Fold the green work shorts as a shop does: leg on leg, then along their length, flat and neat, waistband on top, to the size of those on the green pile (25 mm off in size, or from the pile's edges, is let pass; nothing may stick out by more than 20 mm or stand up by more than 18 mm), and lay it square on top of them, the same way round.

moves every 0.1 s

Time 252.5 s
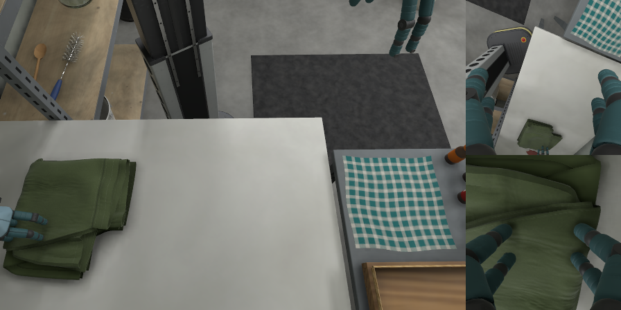C566 R374679285513599500401513501064t519459631i519540631m481540631r481459631e374556319 L569596361491600497536500407112t518566631i519433631m481434631r481566631e597538436

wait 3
Ri500501501
R500501501m500500501
R501503501
hold
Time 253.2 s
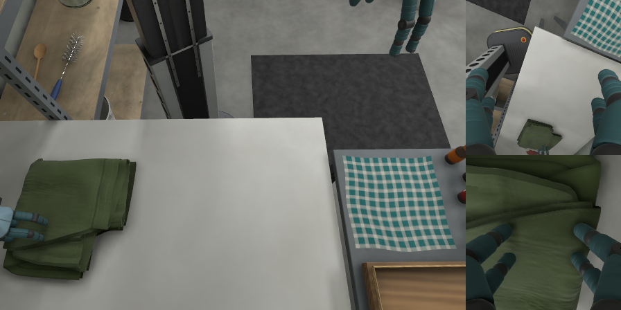C566 R374679285513599499401513501064t519459631i519540631m481541631r481459631e374556319 L569596361491600497536500407112t518566631i519433631m481434631r481566631e597538436

hold
R500502502i500501500
R500502502
R501503502
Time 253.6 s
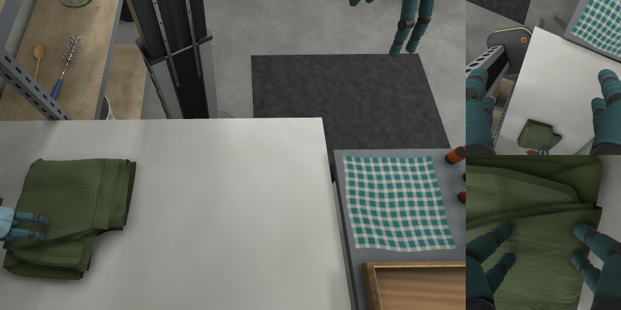C566 R374680285513599499401513501064t519460631i519540632m481541631r481459631e375557319 L569596360491600497536500407112t518566631i519433631m481434631r481566631e597538436

R501503501
hold
Ri500502499
R501503501
hold
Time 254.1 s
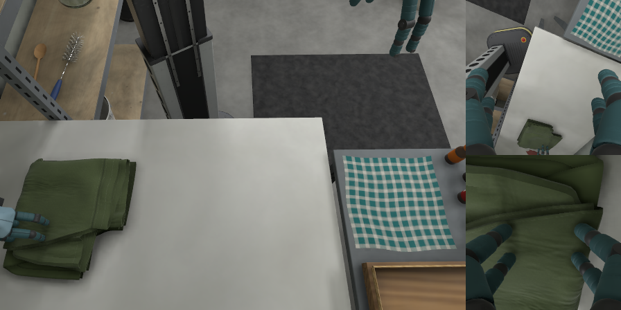C566 R374680285513599500401513501065t519460631i519541631m481541631r481459631e375558319 L569596361491600497536500407112t518566631i519433631m481434631r481566631e597538436

R500503501i500501500m500499500
R500503501
hold
R501503501
hold
R501504501
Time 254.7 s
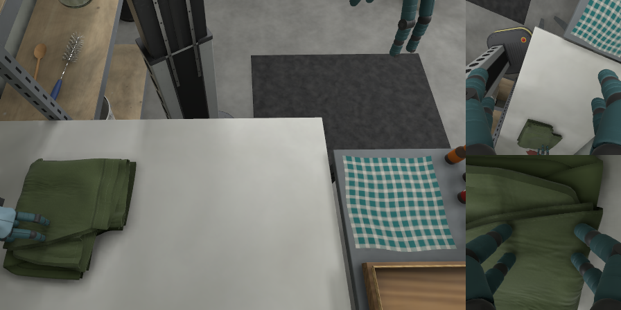C566 R374681285512599500401512501065t519460631i519540631m481541631r481459631e375558319 L570596361491600497536500407112t518566631i519433631m481434631r481566631e597538436

hold
Rm500499501
Ri500501501
hold
Ri500502501
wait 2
R502498502
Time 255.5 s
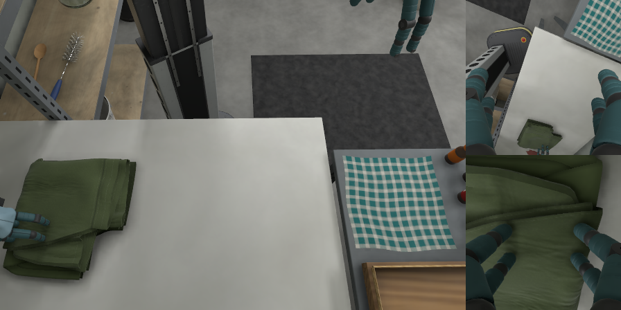C566 R374681285512599500401512501064t519459631i519540631m481540631r481459631e375558319 L570596361491599497536500407112t518566631i519433631m481434631r481566631e597538435

R502493503
R501487504i500502500m500500501
R501483504m500499501
R500481504
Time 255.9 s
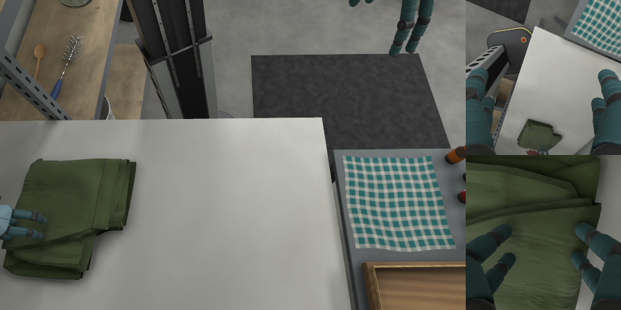C566 R375677286513599500401513501066t519460631i519542632m481540632r481459631e373555320 L569596360491600497536500407112t518566631i519433631m481434631r481566631e597538436

R501482504i500500499
R501488503i500499499m500500499
hold
Ri500499500
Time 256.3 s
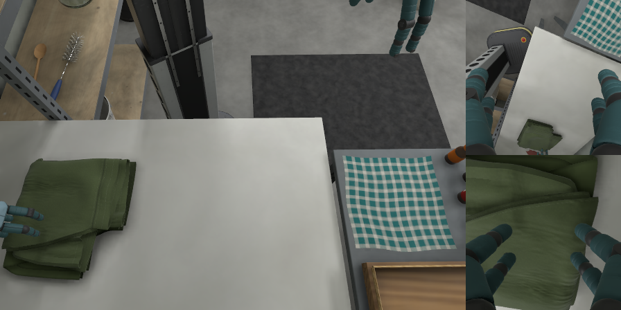C566 R375673286513599499401513501065t519460631i519541631m481540631r481459631e372550321 L569596361491600497536500407112t518566631i519433631m481434631r481566631e597538436

hold
hold
hold
R500496506
R501494510
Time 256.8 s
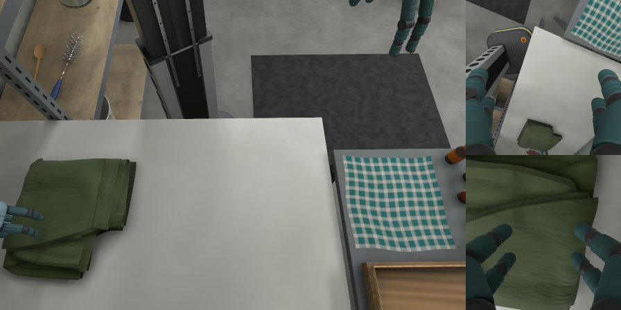C566 R375673287513599500401513501065t519460631i519541631m481540631r481459631e372550321 L569596360491600497536500407112t518566631i519433631m481434631r481566631e597538436

R501492515
R502492518
R502491521500500501500
R502491523
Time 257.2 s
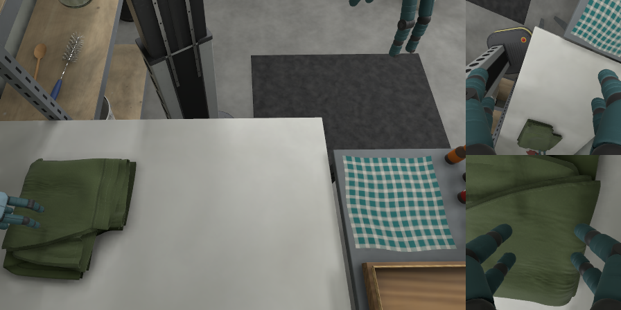C566 R375671292513599499401513501065t519460631i519541631m481540631r481459631e370546323 L569596360491600497536500407112t518566631i519433631m481434631r481566631e597538436

R502491525
R503492527
R504493528
R503495529501500501500
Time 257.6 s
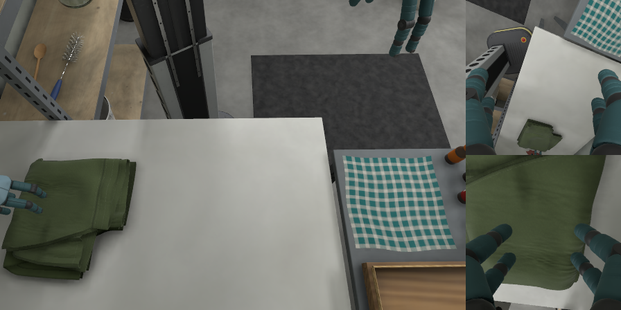C566 R377668300512599499401512501065t519460631i519541631m481540631r481459631e368541325 L569596360491600497536500407112t518566631i519433631m481434631r481566631e597538436

R503497529502500501500
R503499529503500502500
R503500529504500502500
R503501529505500502500
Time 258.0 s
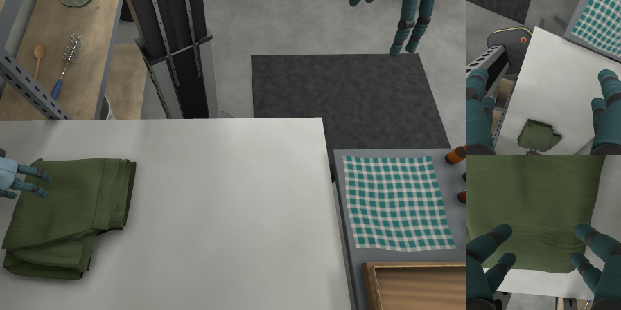C566 R378668309510599502401510501065t519460631i519541631m481540631r481459631e367539326 L569596360491600497536500407112t518566631i519433631m481434631r481566631e597538435

R503502527505500502500
R503503526505500502500
R502504524
R502504522504500501500
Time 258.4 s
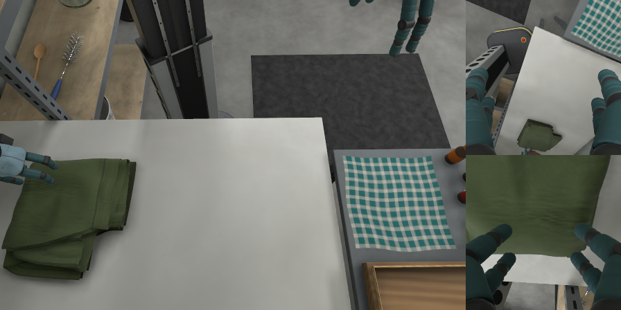C566 R379668318508599507400508502065t519460631i519541631m481540631r481459631e367539326 L569596360491600497536500407112t518566631i519433631m481434631r481566631e597538435

R502504519503500501500
R502504517503500501500
R501503512
hold
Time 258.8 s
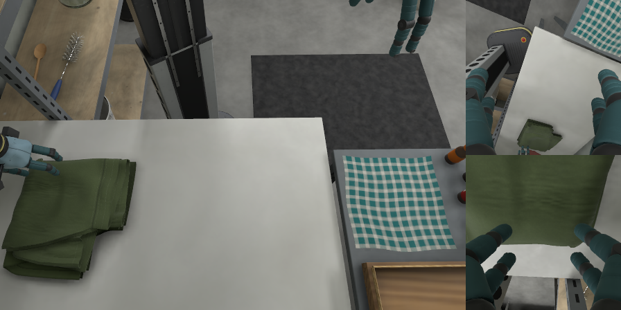C566 R380670324507599511400507502065t519460631i519541631m481540631r481459631e368540326 L569596360491600497536500407112t518566631i519433631m481434631r481566631e597538435

hold
hold
hold
R500502499500505501500
R500504496501511503500
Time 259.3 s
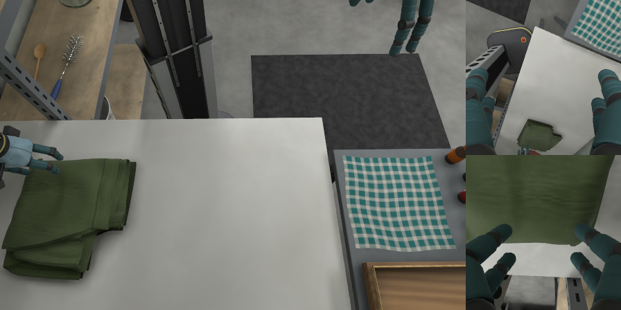C566 R380670324507599511400507503065t519460631i519541631m481540631r481459631e368540325 L569596360491600497536500407112t518566631i519433631m481434631r481566631e597538435

R500506494501515504500
R499507494501517504500
R498507495501517504500
R499507497501516503500
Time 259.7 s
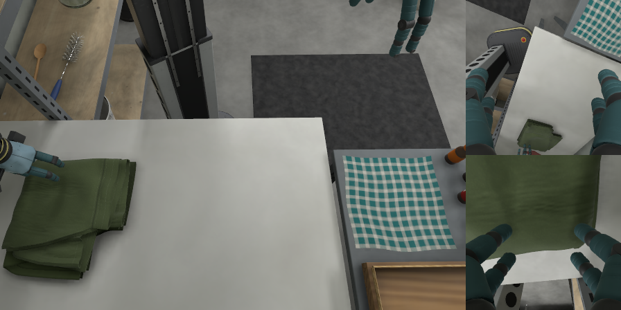C566 R380673322505599511402502522065t519460631i519541631m481540631r481459631e368543325 L569596360491600497536500407112t518566631i519433631m481434631r481566631e597538435

R499507498501514503500
R498507499501512503500
R498508500
R498508501
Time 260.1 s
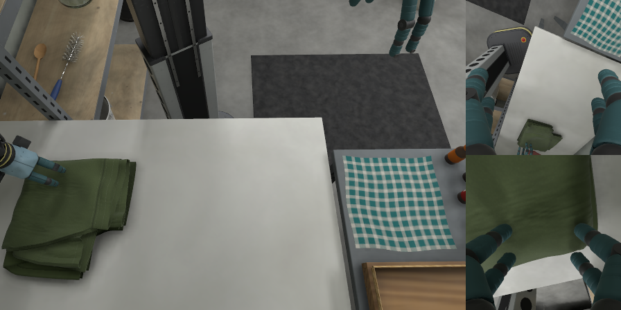C566 R379675321504599512407499536065t519460631i519541631m481540631r481459631e369545324 L569596360491600497536500407112t518566631i519433631m481434631r481566631e597538435

R497508501
R498508502
R498507501
R498506501
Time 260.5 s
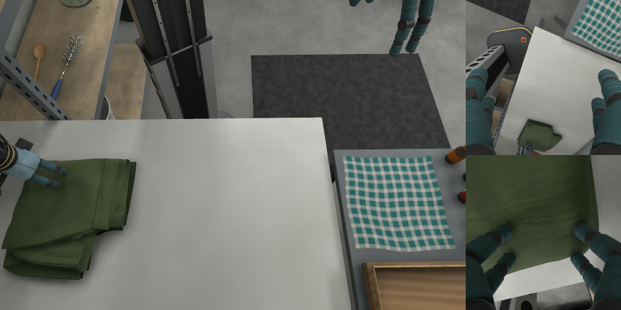C566 R378678321504599512407499536065t519460631i519540631m481540631r481459631e369548324 L569596360491600497536500407112t518566631i519433631m481434631r481566631e597538435

R498505501
R498505501
R499504501
R499504501
